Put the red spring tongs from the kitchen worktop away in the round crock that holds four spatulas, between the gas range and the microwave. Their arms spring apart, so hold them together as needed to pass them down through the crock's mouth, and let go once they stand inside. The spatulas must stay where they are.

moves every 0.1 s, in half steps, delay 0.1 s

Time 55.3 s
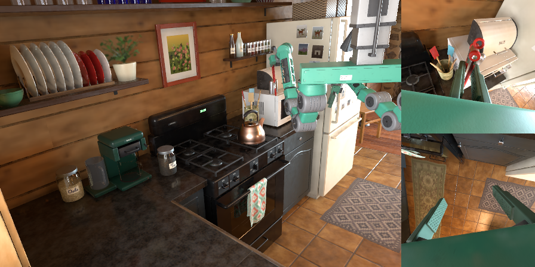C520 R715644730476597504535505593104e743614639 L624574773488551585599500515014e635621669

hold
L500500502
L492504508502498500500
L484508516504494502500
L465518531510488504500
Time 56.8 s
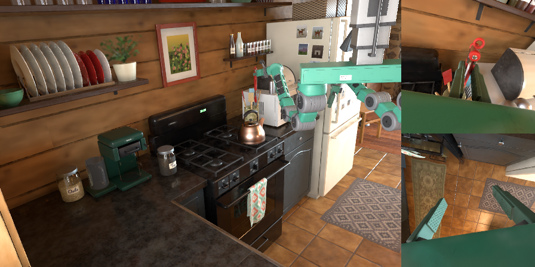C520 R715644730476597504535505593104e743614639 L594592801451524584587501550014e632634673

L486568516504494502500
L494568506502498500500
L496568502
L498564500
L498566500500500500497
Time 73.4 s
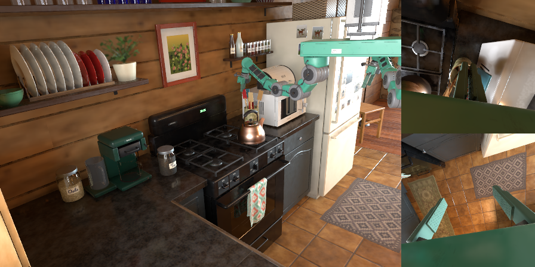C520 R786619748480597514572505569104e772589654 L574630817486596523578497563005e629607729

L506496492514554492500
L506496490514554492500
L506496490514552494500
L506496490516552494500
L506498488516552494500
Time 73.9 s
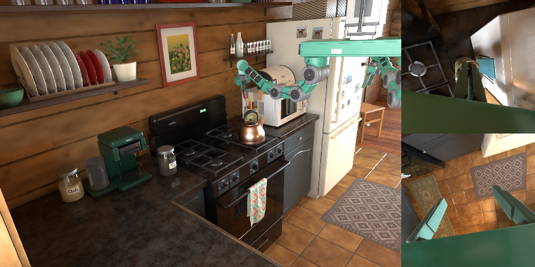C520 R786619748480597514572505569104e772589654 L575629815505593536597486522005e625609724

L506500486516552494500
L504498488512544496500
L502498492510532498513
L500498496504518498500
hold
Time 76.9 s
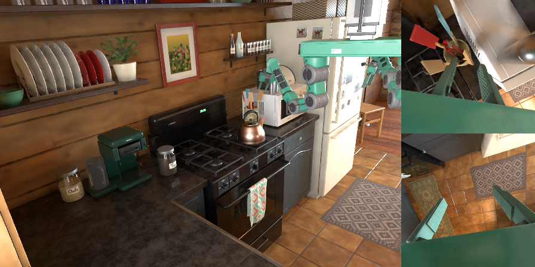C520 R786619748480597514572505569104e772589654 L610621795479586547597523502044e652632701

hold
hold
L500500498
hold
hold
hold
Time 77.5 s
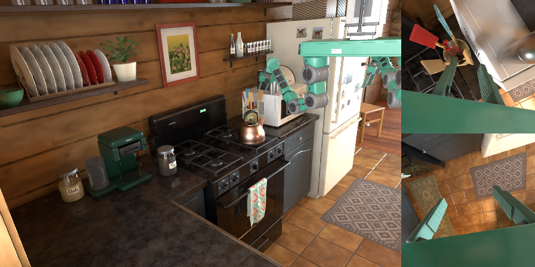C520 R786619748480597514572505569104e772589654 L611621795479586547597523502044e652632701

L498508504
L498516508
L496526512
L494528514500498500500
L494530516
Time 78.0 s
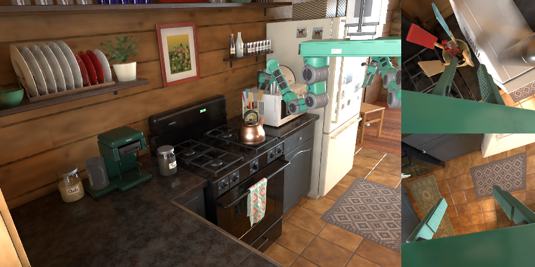C520 R786619748480597514572505569104e772589654 L610624796479586547597523502044e652633701

L494526516
L496522512
L496516508500500500463
hold
hold
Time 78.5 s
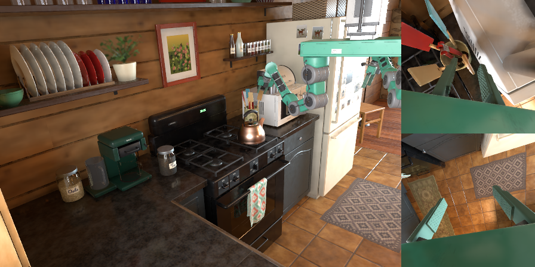C520 R786619748480597514572505569104e772589654 L609630799479586547597523503044e652634701

L500500500
hold
hold
hold
hold
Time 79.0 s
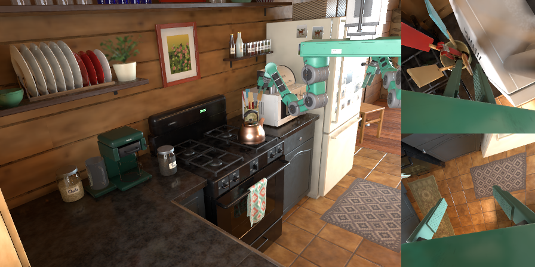C520 R786619748480597514572505569104e772589654 L609630799479586547597522503020e652634701

hold
hold
hold
L498498502498506498497
L494494504498512496500
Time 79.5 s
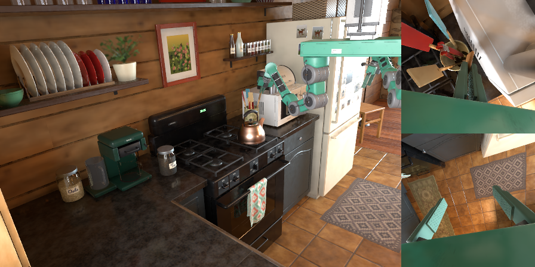C520 R786619748480597514572505569104e772589654 L609630799479586547597522503005e652634701

L492492506498522494500
L494492506500528494500
L498498504500530496500
L502500504500524498513
hold
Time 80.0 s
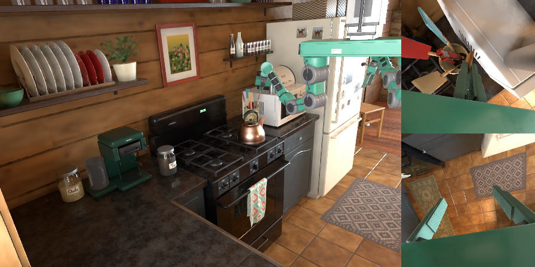C520 R786619748480597514572505569104e772589654 L607629800491587549597519485005e648632703

hold
hold
hold
hold
L500498498
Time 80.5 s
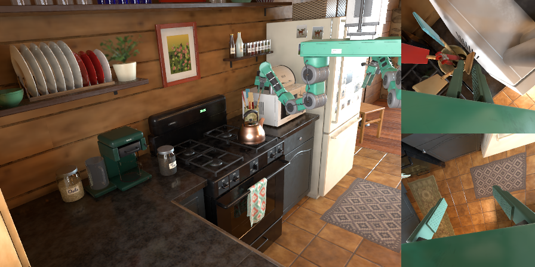C520 R786619748480597514572505569104e772589654 L608629801494587549596518480019e648632704

L500492496
L500484492
L500472484
L498462482498498498500
L490458492494490496500
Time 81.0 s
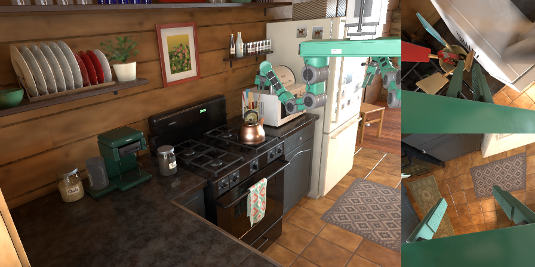C520 R786619748480597514572505569104e772589654 L608627799494587549596518480019e647631704

L478464508488478492503
L467474525482468490500
L459482539476460486504
L455488547474456485500
L453492547474454485500
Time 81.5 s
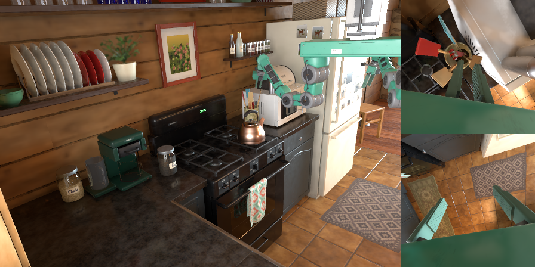C520 R786619748480597514572505569104e772589654 L602619802492592537599510497023e642620713

L455500547474454485500
L455506547474452485500
L457510547476454486500
L459510543478458488500
L467510533482468490500
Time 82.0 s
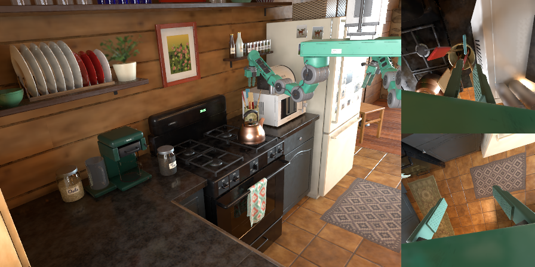C520 R786619748480597514572505569104e772589654 L591619813495599513594500535023e634600730

L480506522488478494500
L490506512
L496502504500496500500
hold
L500500500
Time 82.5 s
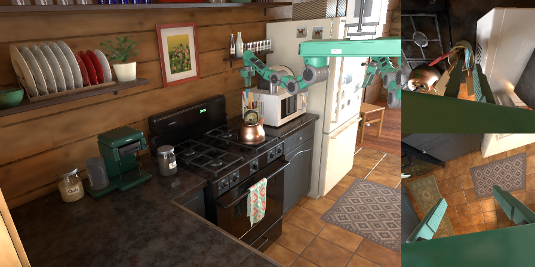C520 R786619748480597514572505569104e772589654 L587620818499600503587500550023e630590738

hold
L500506502
L500512500502496504500
L502522498504494506500
L502530498506492506500
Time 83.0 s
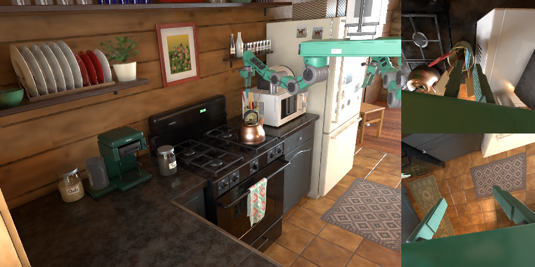C520 R786619748480597514572505569104e772589654 L586621818498600504586500551023e630591737

L500534500504494504500
L498534502
L500528502
L500522502
L500512502500500500484
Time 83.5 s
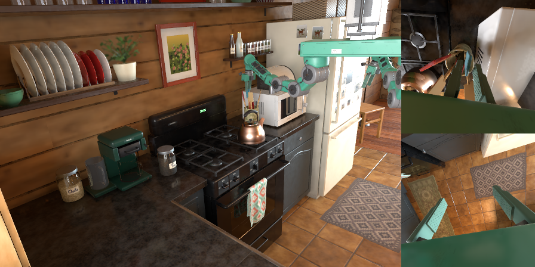C520 R786619748480597514572505569104e772589654 L587629818494600506584501554023e631599736

hold
hold
hold
hold
hold
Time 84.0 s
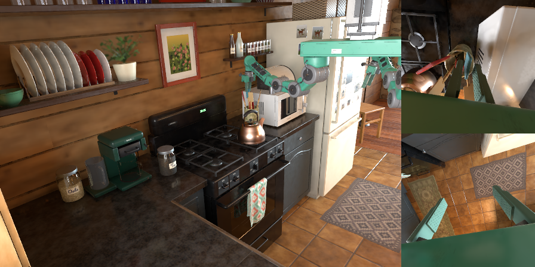C520 R786619748480597514572505569104e772589654 L587630818494600506584501554019e631600736

hold
hold
L500500500500496502500
L504498498500486504497
L508496498500476508500
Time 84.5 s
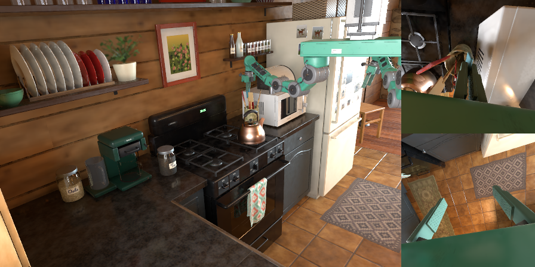C520 R786619748480597514572505569104e772589654 L587630818494600506584502555006e632600736

L512496498500464512500
L514496500498458514500
L516496500498454514500
L516498502498454514500
L516500502498454514500
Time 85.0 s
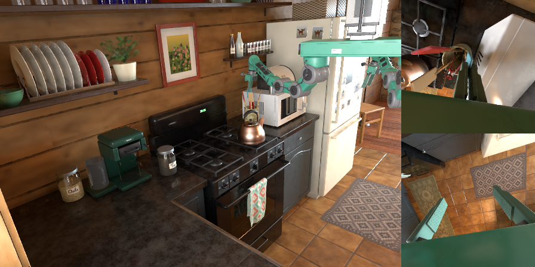C520 R786619748480597514572505569104e772589654 L589629818483599502564509576005e636602737

L516502502498454514500
L516500502498454514500
L516502502498458514500
L514502504498468510500
L508502504498480508513
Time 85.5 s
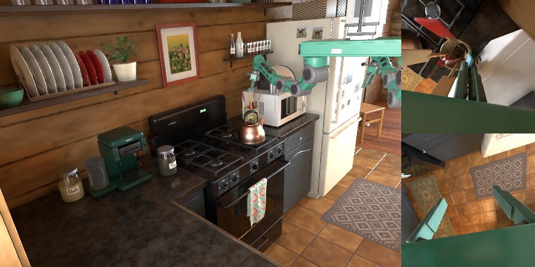C520 R786619748480597514572505569104e772589654 L593630819473596492530516594005e640601740

L502502502
hold
hold
hold
hold
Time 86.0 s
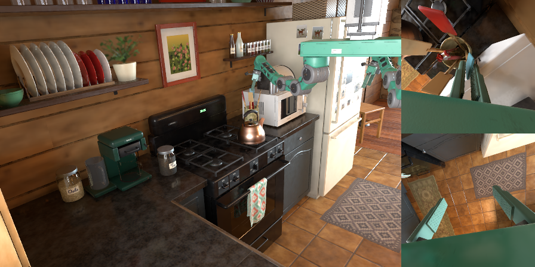C520 R786619748480597514572505569104e772589654 L594630819471595489521518596017e641600741

L502496500
L504488500
L508474502
L510462502500498500500
L506456494504498500505
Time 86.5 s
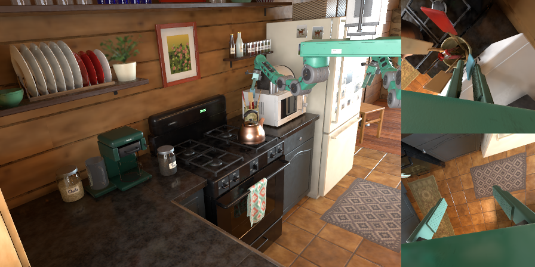C520 R786619748480597514572505569104e772589654 L595628819471595489521518596019e642599742

L496458478508500498500
L483470458512500498509
L469480439516500498500
L465488429520498500510
L468492425522500500500
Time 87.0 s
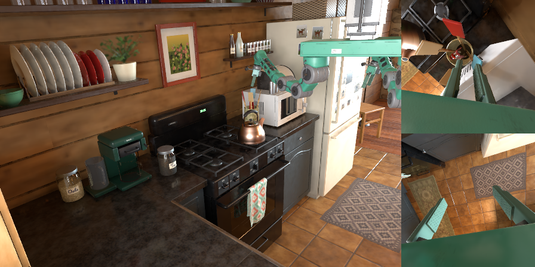C520 R786619748480597514572505569104e772589654 L593619813471596496520510597028e641601736

L480498428522500498504
L490506426520500498500
L498512426520498498500
L504516428518498498500
L503514440516500498500
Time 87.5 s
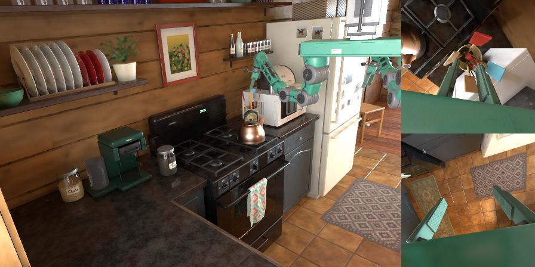C520 R786619748480597514572505569104e772589654 L588619795472595514520492598035e641616719

L503512458512500500500
L501506476
L500504490502500500500
L500502498
hold
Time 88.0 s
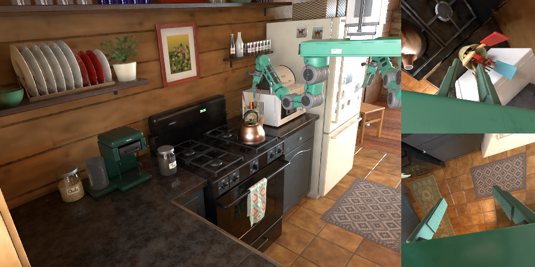C520 R786619748480597514572505569104e772589654 L589621785471593522520483597035e643625710

hold
L498508502
L496516502
L494524504500498498500e500508498
L492526506e500508496
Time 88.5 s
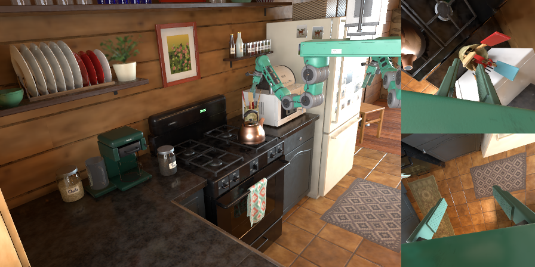C520 R786619748480597514572505569104e772589654 L589623785472593522520483597035e643626710

L492530508e500508494
L492530506e500512496
L494522506e500510498
L494516504500500500472
hold
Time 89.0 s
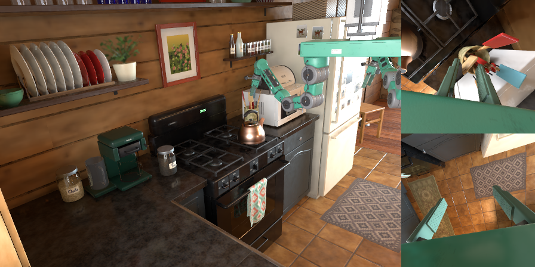C520 R786619748480597514572505569104e772589654 L587629787472594522519483597035e643628709

hold
hold
hold
hold
hold
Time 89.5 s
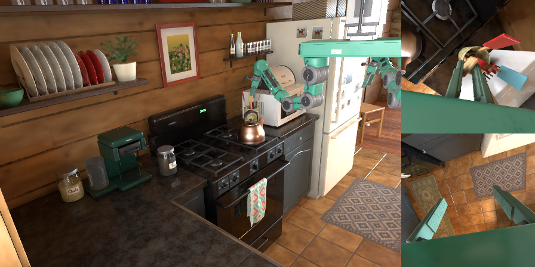C520 R786619748480597514572505569104e772589654 L586630787472594522519483597015e643629709

hold
hold
L502498502500500504497
L504496504500500506500
L506498500502500508500
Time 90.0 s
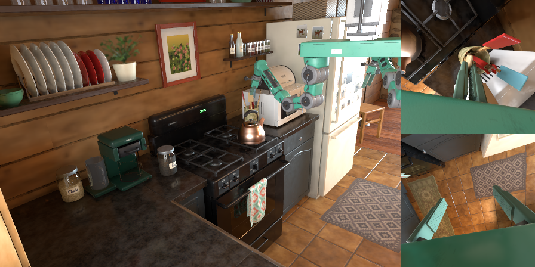C520 R786619748480597514572505569104e772589654 L586630787472593522519483597005e643629709

L504500496504500508513
L502502496
L500502500502500502500
hold
hold
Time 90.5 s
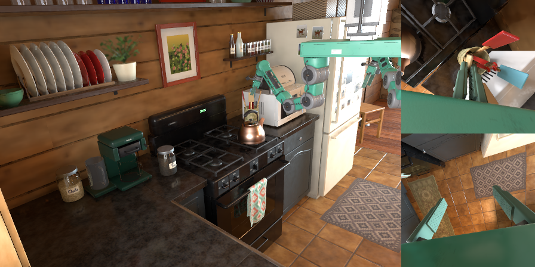C520 R786619748480597514572505569104e772589654 L587630787467592524520482596009e645631708

hold
L500498498
L504492498
L508482494500500500509
L514466490500502502500
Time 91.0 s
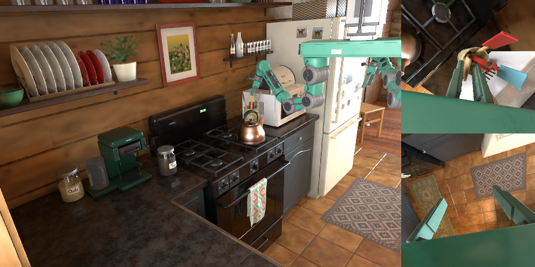C520 R786619748480597514572505569104e772589654 L587630787467591524520482596019e645631708

L522452482500504504526
L535444473498512508500
L547444463496518514540
L559444453494526520537
L567442447491532524538
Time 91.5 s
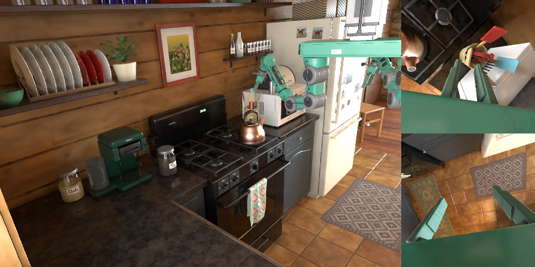C520 R786619748480597514572505569104e772589654 L594619782464590525527484595032e648627705

L567444445491534526500
L563450451491532524500
L549462463494524520500
L535474475496516514500
L516488486498508506500
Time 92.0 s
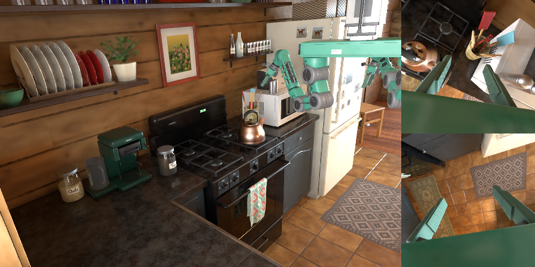C520 R786619748480597514572505569104e772589654 L609606770454583531552497585070e658626693

hold
L500500500
hold
hold
hold
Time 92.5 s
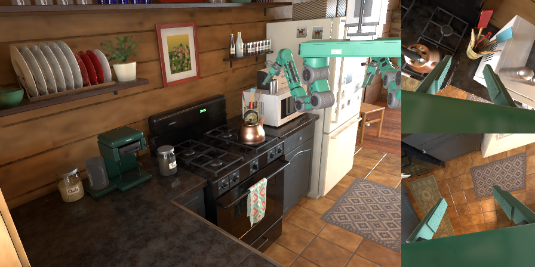C520 R786619748480597514572505569104e772589654 L611604768453582532555500583070e659625691

hold
hold
hold
hold
hold
hold
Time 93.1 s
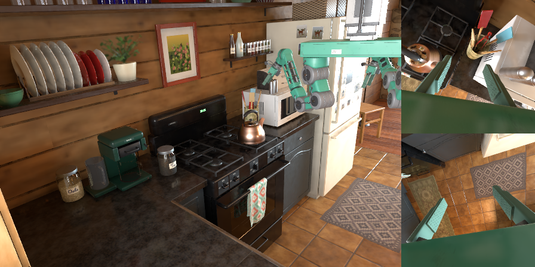C520 R786619748480597514572505569104e772589654 L611604768453582532555500583070e659625691

hold
hold
hold
hold
hold
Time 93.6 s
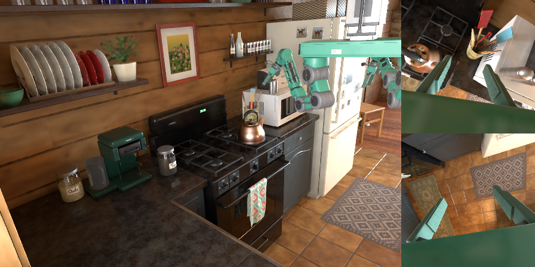C520 R786619748480597514572505569104e772589654 L611604768453582532555500583070e659625691

done
